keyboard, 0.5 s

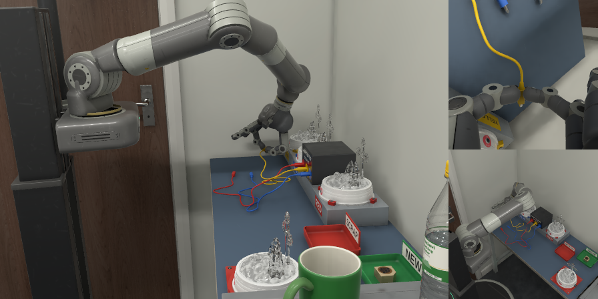R 119 445 1498, -32 90 29, -76 -43 49, 3, tips 0 -16 157, 30 107 171, 0 10 159, -30 98 175. Camera 1303, -1 28 96, 100 4 0

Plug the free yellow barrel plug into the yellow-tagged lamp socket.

> d6 r11 s2 i6 e17 j7 x3
